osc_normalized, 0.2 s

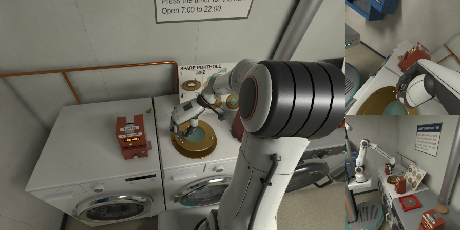R 492 47 958, 1 -1 -100, -2 100 -1, 9, tips 21 49 176, 34 79 179, 9 78 178, -14 61 80, -31 60 72. Base. Head -6 46. Camera 22 148 1587, 69 -7 -72, -10 -99 0

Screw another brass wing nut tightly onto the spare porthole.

[-0.004, 0.005, -0.026, 0.000, 0.000, 0.000, 1.00, 0.000, 0.000, 0.000, 0.000, 0.000, 0.000, 0.000, 0.000, 0.000, 0.000, 0.000, 0.000, 0.000, 0.000, 0.000, 0.000, 0.000, 0.000, 0.000, 0.000]
